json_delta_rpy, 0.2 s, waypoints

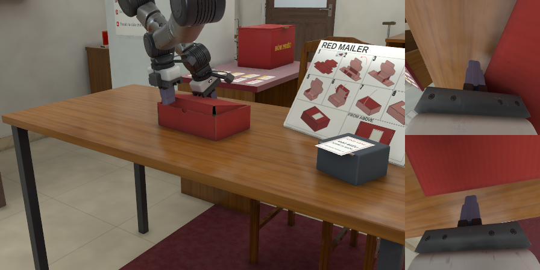R 131 -56 908, 16 4 -99, 25 -97 0, 0. L 334 10 862, 43 11 -90, -87 -22 -44, 0. Base. Camera -450 -1162 1208, 51 80 -32, 84 -54 -1

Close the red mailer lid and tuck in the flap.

{"right": {"position": {"x": 12.5, "y": -24.2, "z": 21.8}, "rotation": {"roll": -0.9, "pitch": 3.9, "yaw": 0.0}}, "left": {"position": {"x": -1.3, "y": 2.2, "z": -4.2}, "rotation": {"roll": 0.9, "pitch": -2.4, "yaw": 0.0}}}
